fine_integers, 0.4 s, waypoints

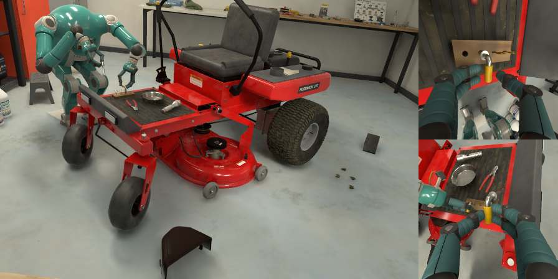R 618 -134 664, 65 23 -72, 16 -97 -17, 8, tips 0 -13 144, 12 12 146, -12 12 146. L 671 -6 526, 3 -44 -90, -18 -88 43, 26, tips 0 22 146, 12 -21 146, -12 -21 146. Base. Camera 2377 -1113 1189, -58 68 -45, 73 68 10
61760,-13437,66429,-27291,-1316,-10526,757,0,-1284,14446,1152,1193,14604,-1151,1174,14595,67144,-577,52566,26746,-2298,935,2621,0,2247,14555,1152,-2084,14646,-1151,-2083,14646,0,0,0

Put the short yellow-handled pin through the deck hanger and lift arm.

61755,-13441,66450,-27289,-1317,-10536,0,0,1008,13187,1152,-787,13708,-1151,-685,13724,67226,-785,52166,26747,-2298,938,1534,0,1620,14528,1152,-1580,14646,-1151,-1580,14646,-2,4,0
